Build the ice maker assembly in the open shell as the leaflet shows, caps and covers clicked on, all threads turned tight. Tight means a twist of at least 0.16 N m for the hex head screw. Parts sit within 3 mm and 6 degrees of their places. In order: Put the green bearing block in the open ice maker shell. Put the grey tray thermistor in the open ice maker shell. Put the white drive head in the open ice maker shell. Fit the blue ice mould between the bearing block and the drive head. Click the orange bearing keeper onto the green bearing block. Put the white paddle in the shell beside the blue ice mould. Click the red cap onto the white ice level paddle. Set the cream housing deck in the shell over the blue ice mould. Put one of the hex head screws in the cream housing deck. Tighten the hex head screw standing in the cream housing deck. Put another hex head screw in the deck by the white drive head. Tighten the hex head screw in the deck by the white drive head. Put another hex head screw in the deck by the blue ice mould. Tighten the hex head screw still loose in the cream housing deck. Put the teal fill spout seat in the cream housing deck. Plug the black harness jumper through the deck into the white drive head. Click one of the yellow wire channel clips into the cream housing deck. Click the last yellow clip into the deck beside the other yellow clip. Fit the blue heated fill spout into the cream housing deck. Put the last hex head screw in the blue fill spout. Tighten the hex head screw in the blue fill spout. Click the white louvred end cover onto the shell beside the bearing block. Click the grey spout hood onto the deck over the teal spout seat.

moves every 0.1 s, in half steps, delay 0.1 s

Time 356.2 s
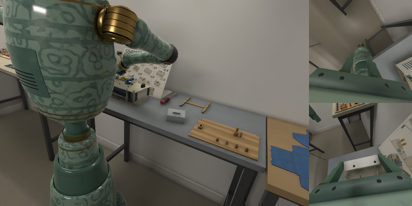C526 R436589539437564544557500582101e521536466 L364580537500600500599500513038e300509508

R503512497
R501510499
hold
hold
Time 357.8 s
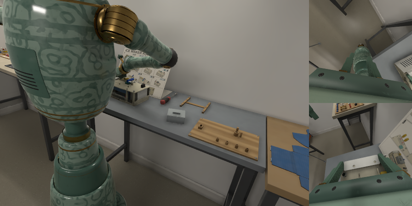C526 R437592539436561546558500581101e521539465 L364580537500600500599500513038e300509508

hold
hold
R497498497497498497500
R497494494496498496500
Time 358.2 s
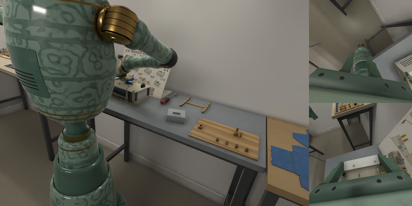C526 R437593539436563545558500581101e521539465 L364580537500600500599500513038e300509508

R497494494496498496500
hold
hold
R499494499
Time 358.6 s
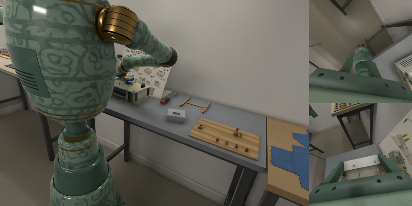C526 R437592539437564544557500582101e521538466 L364580537500600500599500513038e300509508

hold
R499498499
R497500497499498501510
hold
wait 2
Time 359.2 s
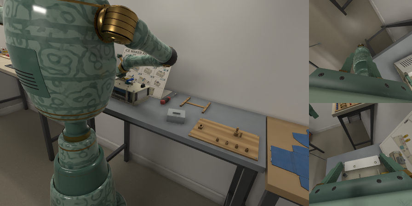C526 R436592539436564543557501582110e520538466 L364580536500600500599500513038e300509508

R501500499
R501488499
R504474496499500499500
R522460482498498493500
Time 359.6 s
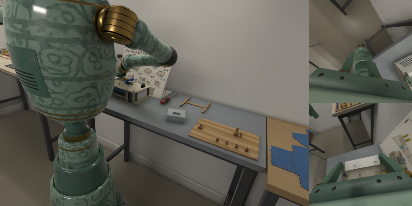C526 R436591539436564543557501582110e521536466 L364580537500600500599500513038e300509508

R545452466498496487500
R574460443495494482500
R595474424493492478500
R604488414492490473500
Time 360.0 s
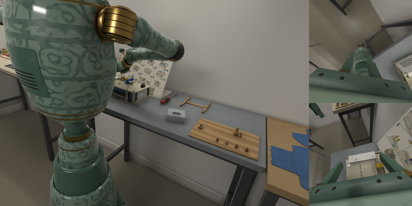C526 R450582528443572539554496584110e533526459 L364580537500600500599500513038e300509508

R606496412492490473460
R607502414489488474460
R607506414489488474460e548454422
R608508412489488474460e541456421
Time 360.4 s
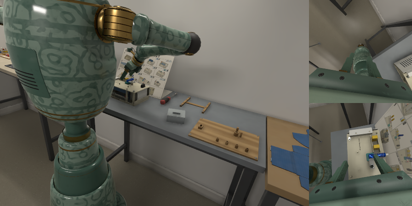C526 R472582510455584531546492588062e545516444 L364580537500600500599500513038e300509508

R608510412489488474460
R608514412488486475500
R608516412488486475500
R608518412486488474500
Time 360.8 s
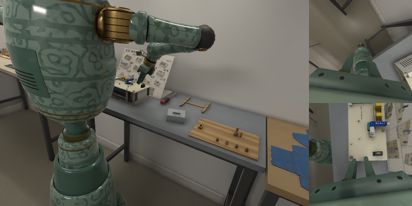C526 R491584495467592523538491592022e551510425 L364580537500600500599500513038e300509508

R608520412486488474500
R607524414486486476500
R604526414486486476500
R599528420488488478500
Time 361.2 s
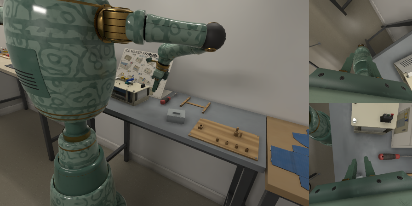C526 R513588477481597513528493596022e552509407 L364580536500600500599500513038e300509508

R591528426488490481500
R580530435488490483500e494496454
R567532445490492485500
R556534457491492486500
